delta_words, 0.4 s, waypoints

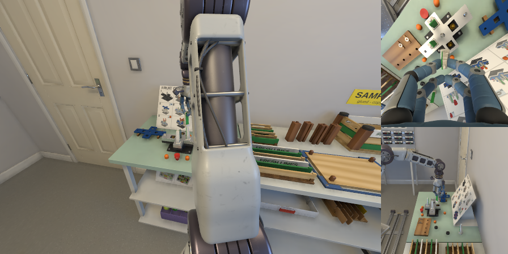R -6 309 670, 1 100 -1, -64 1 77, 6, tips 18 -11 146, 18 11 146, -18 5 145, -18 -5 145. Base. Head -52 31. Camera 511, 0 51 86, 100 0 0

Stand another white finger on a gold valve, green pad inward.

R left 67 up 23 near 16 ccw 30 close 6t500513494i500481491m500483491r500517491 B500500500
